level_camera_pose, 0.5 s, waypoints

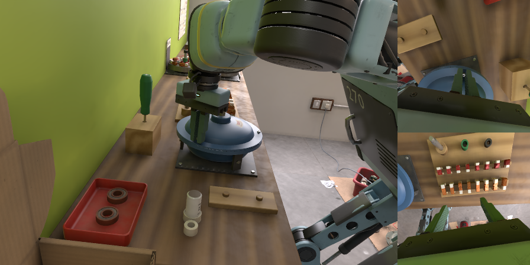R 141 204 1018, 0 100 0, -11 0 99, 75. L 26 299 633, -1 100 1, -84 -1 55, 8. Base. Camera 387, 4 42 91, 100 -9 0
R535551504500600500489500599075 L506575408499600501416499555008 B500500500

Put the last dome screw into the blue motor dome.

L506576408499600501416499555000
